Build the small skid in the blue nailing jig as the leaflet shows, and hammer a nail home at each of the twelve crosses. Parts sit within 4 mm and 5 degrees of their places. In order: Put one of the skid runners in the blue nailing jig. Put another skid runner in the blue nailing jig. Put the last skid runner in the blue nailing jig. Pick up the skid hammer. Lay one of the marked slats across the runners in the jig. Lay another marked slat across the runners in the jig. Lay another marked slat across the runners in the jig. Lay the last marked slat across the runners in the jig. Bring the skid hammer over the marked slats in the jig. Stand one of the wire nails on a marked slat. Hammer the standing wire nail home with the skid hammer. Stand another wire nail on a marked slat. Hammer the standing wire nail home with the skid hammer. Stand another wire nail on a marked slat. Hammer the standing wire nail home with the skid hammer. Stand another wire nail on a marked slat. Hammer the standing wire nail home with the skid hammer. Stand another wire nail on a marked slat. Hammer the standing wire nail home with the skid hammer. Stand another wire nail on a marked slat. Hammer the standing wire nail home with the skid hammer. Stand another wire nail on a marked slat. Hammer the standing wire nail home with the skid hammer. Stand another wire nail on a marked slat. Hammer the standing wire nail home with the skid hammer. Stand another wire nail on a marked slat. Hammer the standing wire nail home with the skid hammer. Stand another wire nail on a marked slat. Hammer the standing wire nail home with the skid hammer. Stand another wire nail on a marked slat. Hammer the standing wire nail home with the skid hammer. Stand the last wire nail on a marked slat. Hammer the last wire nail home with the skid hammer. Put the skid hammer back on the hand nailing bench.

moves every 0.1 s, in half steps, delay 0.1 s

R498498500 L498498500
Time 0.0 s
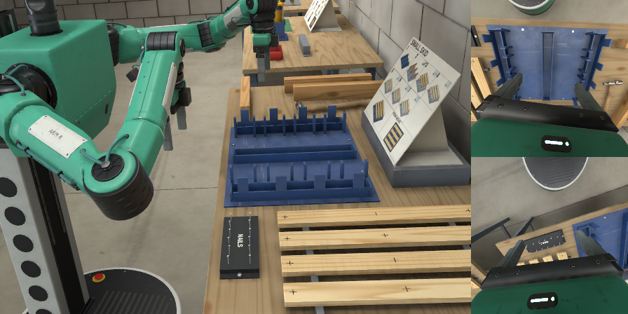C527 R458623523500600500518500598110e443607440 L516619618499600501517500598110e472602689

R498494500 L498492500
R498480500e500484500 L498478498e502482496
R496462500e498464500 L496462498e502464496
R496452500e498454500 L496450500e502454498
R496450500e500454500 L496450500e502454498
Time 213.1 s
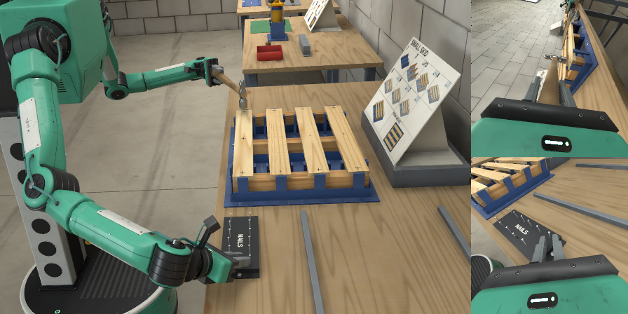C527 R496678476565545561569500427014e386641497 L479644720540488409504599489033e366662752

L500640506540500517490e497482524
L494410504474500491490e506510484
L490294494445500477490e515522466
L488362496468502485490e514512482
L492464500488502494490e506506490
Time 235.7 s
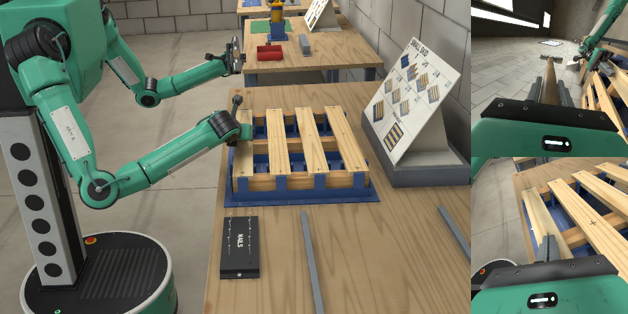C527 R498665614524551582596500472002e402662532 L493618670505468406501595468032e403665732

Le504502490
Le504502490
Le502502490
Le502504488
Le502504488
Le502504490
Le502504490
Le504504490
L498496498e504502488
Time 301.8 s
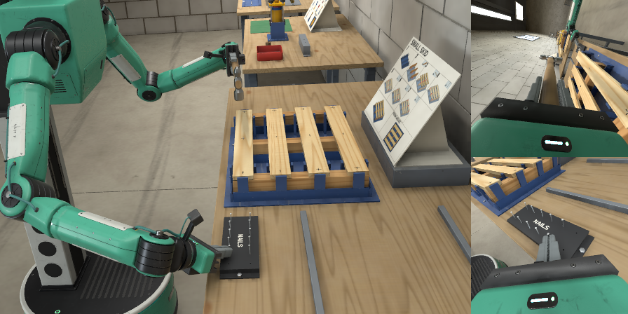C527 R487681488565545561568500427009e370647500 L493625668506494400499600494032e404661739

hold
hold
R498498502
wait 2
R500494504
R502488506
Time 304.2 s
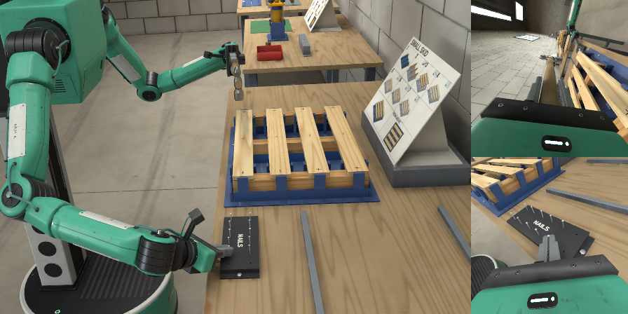C527 R487681488565545561568500427001e370647500 L493625668506494400499600494032e404661739

hold
hold
R498498502500500500508
hold
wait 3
R498492502498500500508
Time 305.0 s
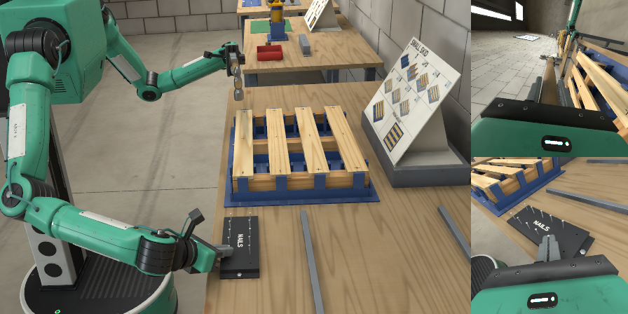C527 R487681488565545561568500427002e370647500 L493625668506494400499600494032e404661739

R498486502
R498476502500500498500
R498470502
R498454502e498494492
R500436506e496488488 L498496498492502500500
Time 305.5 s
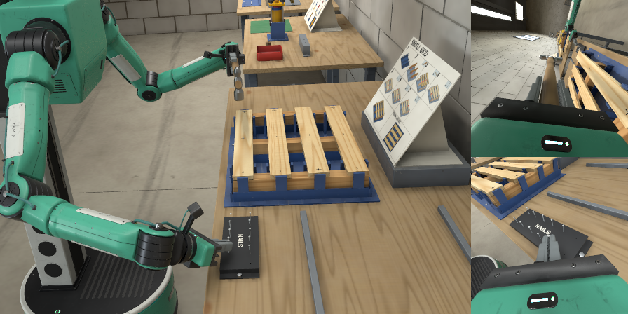C527 R487677488565545561568500427002e369646499 L493625668506494400499600494032e404661739

R503416522e492482484 L503498476492504500500
R505408540e490482482 L509502448492506500500
R508424568500494500500e496490490 L516508420490508500500
R511450592502490500500 L519510405488510500500
R513474606502488500500 L521510397490512500500
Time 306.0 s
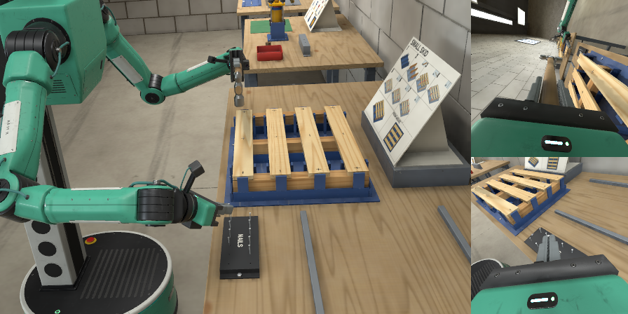C527 R489657499564546562570500429002e366643495 L496628654501492400498600492032e409662733

R513492610502486498500 L521510397490512498500
R513498614500484498500 L519510397490512498500
R511500614500484500500e529522521 L519510397490512500500
R511500614500486500500 L519510399490512500500
R513502614500486500500 L519510403488510500500
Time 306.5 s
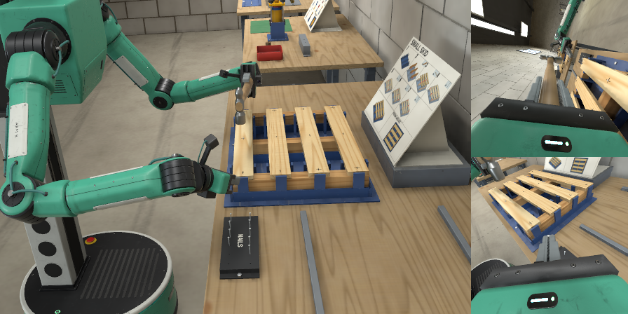C527 R493656529555545570579500439002e370646499 L502632626490488401498599489032e421661713

R513502610500486498500 L516506420490508502500
R511506602500488498500 L510506442492506502500
R508512582500492500500 L503512470498504500500
R504518560 L498520490504502498500
R501510532e511516522 L496522500506500498500e508492514
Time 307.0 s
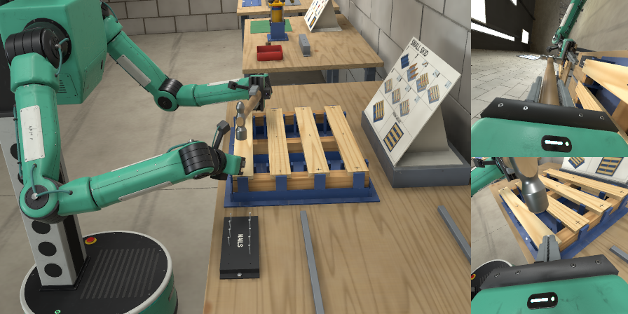C527 R497659555547545575585500447002e379651505 L506637609484489402497599489032e429657698

Re506510514 L496520500504500500500e506494512
L498510500e502498498
L498500502e500500492
Le500500492
R498498502 Le500500492
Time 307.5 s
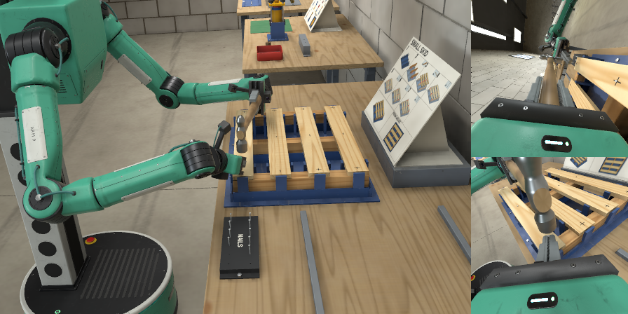C527 R497660557547545575585500447002e379653508 L505641609483495402498600495032e431656701

Le500502492
Le500502490
hold
R498498502
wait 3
R498500502504500498500 L496464506484500502500
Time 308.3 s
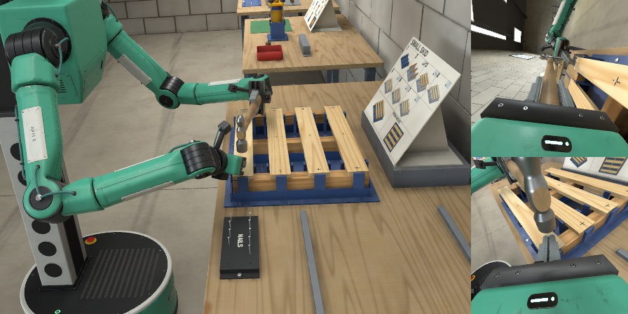C527 R497660557547545575585500447002e379653508 L505641609483495402498600495032e430656702

R498502502506500496500 L496434510474500505500
R498504504506500496500 L496412514468500505500
R500508502504500496500 L494404518468500507500
R498512502 L494412518470500507500
R498516502 L496430514474500505500
